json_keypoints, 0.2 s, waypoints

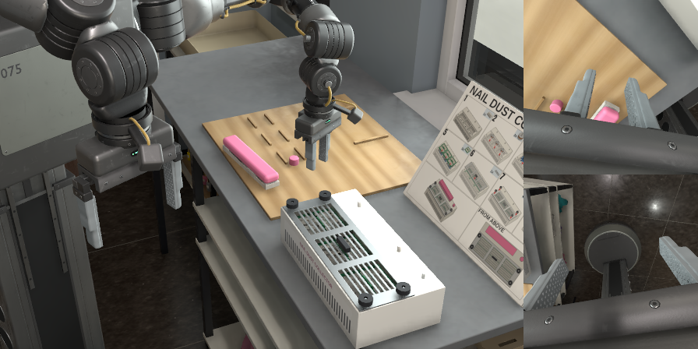R 518 -99 434, 0 0 -100, 0 -100 0, 110. L 229 548 114, 0 0 -100, 13 -99 0, 36. Base. Camera 1195 -492 988, -62 56 -54, 68 74 -1
{"right": {"points": [518.4, -98.8, 554.2, 518.3, -33.8, 434.2, 518.3, -163.8, 434.2]}, "left": {"points": [230.0, 547.2, 233.9, 233.2, 519.6, 113.8, 225.8, 575.4, 114.0]}, "base": [0.0, 0.0, 0.000]}

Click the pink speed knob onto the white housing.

{"right": {"points": [518.5, -99.2, 554.3, 518.4, -34.2, 434.3, 518.4, -164.2, 434.3]}, "left": {"points": [192.3, 565.5, 224.7, 200.4, 538.9, 104.6, 183.1, 592.5, 104.8]}}
